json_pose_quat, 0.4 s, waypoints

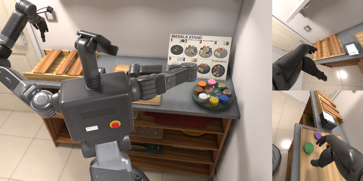R 369 -151 64, -3 -2 -100, 80 60 -3, 62, tips 15 8 124, 24 86 126, 6 85 125, -10 40 66, -22 39 60. L 495 243 464, 0 0 -100, -100 2 0, 96, tips 15 12 123, 21 -106 124, 4 -106 125, -13 -107 122, -28 -104 102. Base. Camera -759 -54 1053, 74 -12 -66, -20 -98 -5
{"right": {"position": [0.369, -0.151, 0.064], "rotation": [0.007, -0.445, -0.896, 0.014], "gripper": 0.062, "thumb": [0.015, 0.008, 0.124], "index": [0.024, 0.086, 0.126], "middle": [0.006, 0.085, 0.125], "ring": [-0.010, 0.040, 0.066], "little": [-0.022, 0.039, 0.060]}, "left": {"position": [0.495, 0.243, 0.464], "rotation": [0.001, -0.700, 0.714, -0.002], "gripper": 0.096, "thumb": [0.015, 0.012, 0.123], "index": [0.021, -0.106, 0.124], "middle": [0.004, -0.106, 0.125], "ring": [-0.013, -0.107, 0.122], "little": [-0.028, -0.104, 0.102]}, "base": [0.000, 0.000, 0.000]}

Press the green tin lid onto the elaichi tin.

{"right": {"position": [0.372, -0.123, 0.044], "rotation": [0.007, -0.431, -0.902, 0.013], "index": [0.023, 0.086, 0.126], "little": [-0.021, 0.039, 0.060]}, "left": {"position": [0.494, 0.243, 0.465]}}
